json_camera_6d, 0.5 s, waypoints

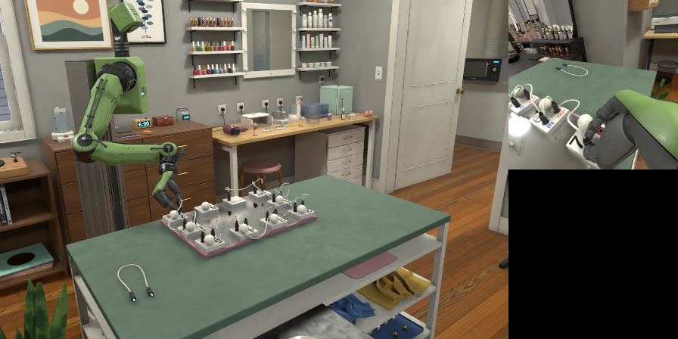R -264 132 1383, 55 83 -9, -62 33 -71, 0, tips 15 35 123, 22 55 124, 6 45 63, -10 43 55. Base. Camera 1415, -2 -96 -29
{"arm": {"position": [-0.264, 0.132, 1.383], "rotation": [0.563, -0.450, -0.694, -0.616, 0.332, -0.715], "gripper": 0.000, "thumb": [0.015, 0.035, 0.123], "index": [0.022, 0.055, 0.124], "middle": [0.006, 0.045, 0.063], "ring": [-0.010, 0.043, 0.055]}, "base": [0.000, 0.000, 0.000]}

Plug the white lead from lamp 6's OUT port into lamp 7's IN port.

{"arm": {"position": [-0.262, 0.129, 1.380], "rotation": [0.543, -0.438, -0.717, -0.648, 0.324, -0.689], "gripper": 0.005, "thumb": [0.016, 0.032, 0.123], "index": [0.023, 0.058, 0.125], "middle": [0.006, 0.045, 0.063], "ring": [-0.010, 0.043, 0.055]}, "base": [0.000, 0.000, 0.000]}
